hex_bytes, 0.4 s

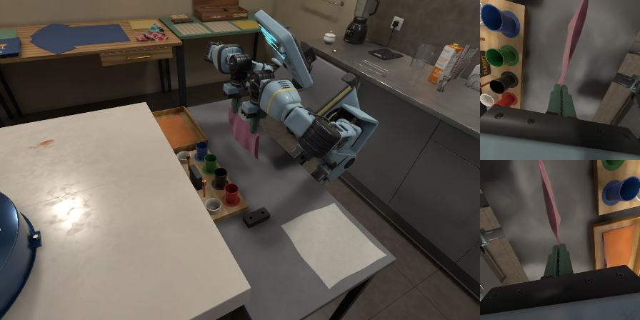R 23 632 1079, -5 100 -1, -87 -5 -48, 2. L 99 631 933, -4 100 -3, 88 5 48, 2. Base. Camera 1604, 5 65 76, 100 -7 0

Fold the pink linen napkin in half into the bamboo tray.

800800800800800800FFF800800800800800800FFF80B502805
